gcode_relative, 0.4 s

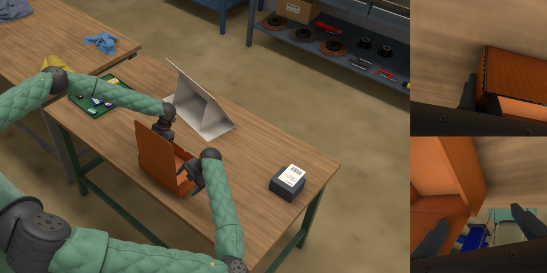R 718 -174 894, -22 43 -87, -16 -90 -41, 99. L 848 103 815, -31 1 -95, -7 -100 1, 9. Base. Camera -76 -874 2251, 56 42 -71, 61 -79 1

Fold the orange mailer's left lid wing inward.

T1 G91 G1 X-23.2 Y12.3 Z1.5 A-0.6 B3.2 C0.2 S100.1
T2 G91 G1 X-0.3 Y-0.3 Z0.3 A0.0 B0.0 C0.0 S0.4
M100 (base) 0.2 0.1 0.1
